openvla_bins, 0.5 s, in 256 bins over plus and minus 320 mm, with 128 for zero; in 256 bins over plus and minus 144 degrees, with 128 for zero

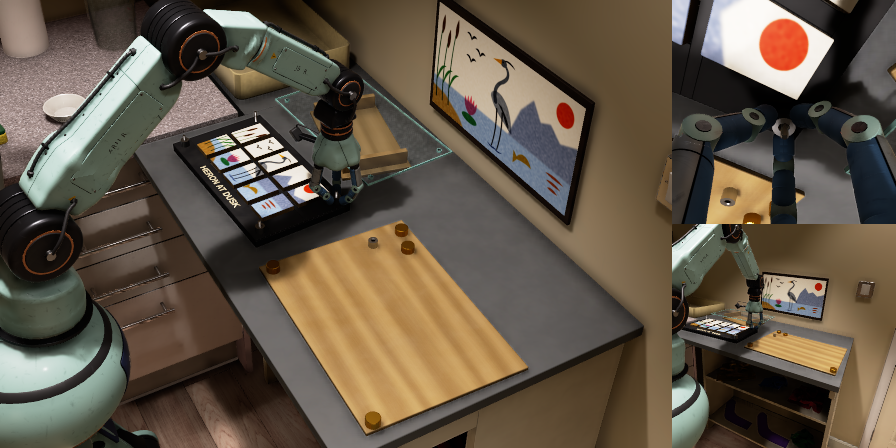R 1 -55 1837, 0 77 64, 87 -31 38, 13, tips 0 -14 146, 13 7 146, -13 7 146. Base. Camera 1171, 0 -77 -64

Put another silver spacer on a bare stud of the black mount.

128 128 128 128 128 128 38 128 123 130 133 132 130 123 131 130 128 128 128
